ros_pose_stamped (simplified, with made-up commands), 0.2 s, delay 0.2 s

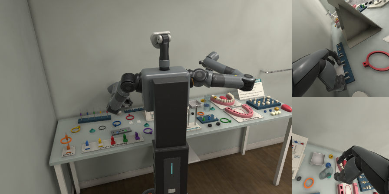R 419 -431 1182, 0 1 -100, 95 -32 0, 17, tips 17 23 124, 26 69 125, 6 44 75, -13 40 67. L 582 254 904, 0 -3 -100, -30 95 -2, 18, tips 17 -22 108, 26 -69 109, 6 -45 66, -13 -42 58. Base. Camera -1190 234 1754, 91 -8 -40, -11 -99 -4
right_pose: {position: {x: 0.4192, y: -0.4307, z: 1.1818}, orientation: {x: -0.813, y: -0.582, z: -0.005, w: 0.004}}
right_gripper: {position: 0.0165}
right_thumb: {thumb_x: 0.0169, thumb_y: 0.0234, thumb_z: 0.1238}
right_index: {index_x: 0.0255, index_y: 0.0690, index_z: 0.1249}
right_middle: {middle_x: 0.0056, middle_y: 0.0439, middle_z: 0.0750}
right_ring: {ring_x: -0.0131, ring_y: 0.0403, ring_z: 0.0667}
left_pose: {position: {x: 0.5819, y: 0.2542, z: 0.9037}, orientation: {x: 0.153, y: -0.988, z: 0.012, w: 0.004}}
left_gripper: {position: 0.0182}
left_thumb: {thumb_x: 0.0171, thumb_y: -0.0220, thumb_z: 0.1081}
left_index: {index_x: 0.0259, index_y: -0.0687, index_z: 0.1091}
left_middle: {middle_x: 0.0056, middle_y: -0.0447, middle_z: 0.0655}
left_ring: {ring_x: -0.0134, ring_y: -0.0419, ring_z: 0.0582}
base: {forward: 0.0000, left: 0.0000, turn_left: 0.000}

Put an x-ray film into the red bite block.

right_gripper: {position: 0.0164}
right_thumb: {thumb_x: 0.0172, thumb_y: 0.0229, thumb_z: 0.1237}
right_index: {index_x: 0.0259, index_y: 0.0684, index_z: 0.1249}
right_middle: {middle_x: 0.0056, middle_y: 0.0439, middle_z: 0.0751}
right_ring: {ring_x: -0.0132, ring_y: 0.0403, ring_z: 0.0663}
left_pose: {position: {x: 0.5820, y: 0.2542, z: 0.9036}, orientation: {x: 0.153, y: -0.988, z: 0.012, w: 0.003}}
left_gripper: {position: 0.0138}
left_thumb: {thumb_x: 0.0181, thumb_y: -0.0231, thumb_z: 0.1069}
left_index: {index_x: 0.0260, index_y: -0.0655, index_z: 0.1077}
left_middle: {middle_x: 0.0056, middle_y: -0.0448, middle_z: 0.0655}
left_ring: {ring_x: -0.0133, ring_y: -0.0419, ring_z: 0.0581}
base: {forward: -0.0082, left: 0.0000, turn_left: 0.006}
